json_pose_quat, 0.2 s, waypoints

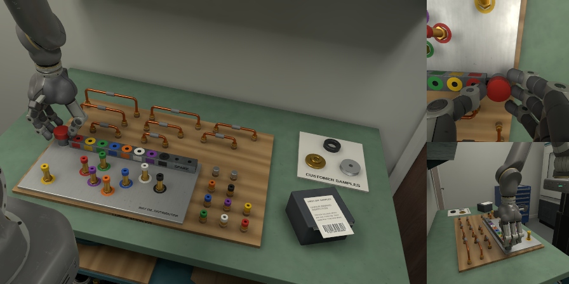R 568 225 73, 0 0 -100, -6 100 0, 36, tips 0 -29 175, 30 23 176, 0 30 178, -30 24 176. Base. Camera -120 -318 758, 75 13 -65, 26 -96 9
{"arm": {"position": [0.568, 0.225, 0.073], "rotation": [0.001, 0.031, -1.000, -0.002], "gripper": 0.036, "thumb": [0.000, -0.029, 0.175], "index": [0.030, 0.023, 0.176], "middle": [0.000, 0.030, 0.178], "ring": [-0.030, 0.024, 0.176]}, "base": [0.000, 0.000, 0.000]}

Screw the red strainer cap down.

{"arm": {"position": [0.567, 0.226, 0.074], "rotation": [0.002, -0.203, -0.979, 0.002], "gripper": 0.021, "thumb": [0.000, -0.019, 0.173], "index": [0.030, 0.024, 0.176], "middle": [0.000, 0.021, 0.176]}}
